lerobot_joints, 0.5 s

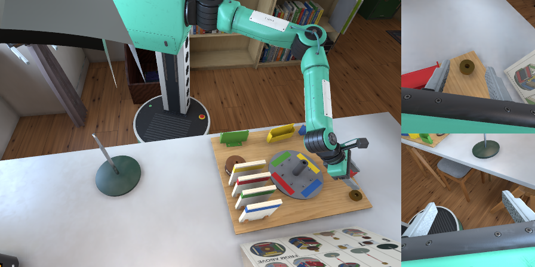R joints -16 52 44 129 -65 86 -38, 383 -365 258, 34 79 -51, 91 -41 -4, 110. L joints 85 79 -105 71 -144 64 96, 535 882 115, 13 81 -57, 98 -17 -2, 60. Torso joints 557. Base. Camera 981 427 790, -58 -12 -80, -25 97 3
{"right_j1.pos": -16.4, "right_j2.pos": 51.9, "right_j3.pos": 43.5, "right_j4.pos": 128.9, "right_j5.pos": -64.6, "right_j6.pos": 85.7, "right_j7.pos": -37.8, "right_grip.pos": 100, "left_j1.pos": 84.8, "left_j2.pos": 79.1, "left_j3.pos": -105.4, "left_j4.pos": 71.1, "left_j5.pos": -144.0, "left_j6.pos": 64.3, "left_j7.pos": 95.8, "left_grip.pos": 54, "t1.pos": 557.2, "forward.pos": 0.0, "left.pos": 0.0, "turn_left.pos": 0.0}

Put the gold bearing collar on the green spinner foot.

{"right_j1.pos": -16.3, "right_j2.pos": 52.0, "right_j3.pos": 43.6, "right_j4.pos": 128.9, "right_j5.pos": -64.5, "right_j6.pos": 85.7, "right_j7.pos": -37.6, "right_grip.pos": 100, "left_j1.pos": 86.3, "left_j2.pos": 78.1, "left_j3.pos": -110.3, "left_j4.pos": 70.1, "left_j5.pos": -143.3, "left_j6.pos": 62.2, "left_j7.pos": 98.4, "left_grip.pos": 54, "t1.pos": 555.8, "forward.pos": -0.1, "left.pos": 0.2, "turn_left.pos": 0.0}
